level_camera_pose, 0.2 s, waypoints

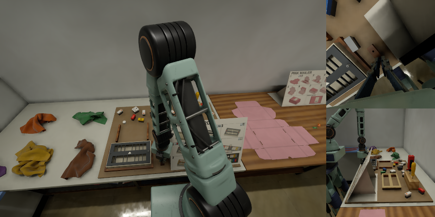R -5 728 277, 0 100 0, 95 0 -32, 7. Base. Camera 780, 0 72 69, 100 0 0
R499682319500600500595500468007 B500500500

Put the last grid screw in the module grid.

R499681319500600500595500468005
